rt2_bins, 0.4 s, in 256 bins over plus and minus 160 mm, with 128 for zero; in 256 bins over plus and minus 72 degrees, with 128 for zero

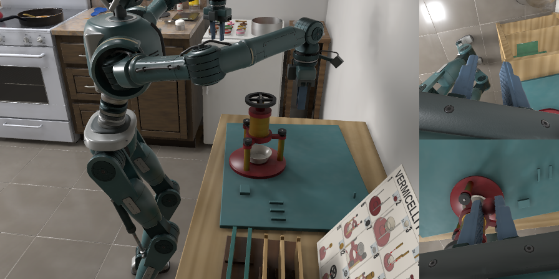R 561 -305 1117, 0 0 -100, -14 -99 0, 16. L 367 337 1134, 0 0 -100, 82 -58 0, 31. Base. Camera 249 -1336 1608, 4 86 -50, 100 -5 -1

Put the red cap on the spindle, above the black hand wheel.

0 78 168 158 128 128 138 255 128 128 128 128 128 128 184 128 128 128
